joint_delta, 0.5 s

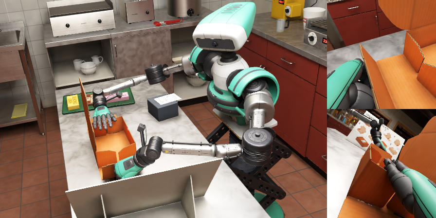R joints 74 38 -63 61 137 -70 -78, 593 -104 14, -5 55 -83, 13 83 55, 28, tips 50 106 74, 27 143 97, 4 154 102, -18 145 97, -40 123 85. L joints 81 64 -74 94 89 -47 34, 598 226 16, -7 -49 -87, -100 4 5, 9, tips 14 -29 124, 15 -63 125, 6 -44 69, -10 -41 62, -22 -40 56. Torso joints 200. Base. Camera 750 1283 842, -25 -85 -47, -95 32 -6

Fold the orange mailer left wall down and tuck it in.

R492486495472498492489502t501497503m500499501r500500500l499497503 L550476515522464431526507t501505501i500494501m500500504r500500503l501500502 T499 B500500500
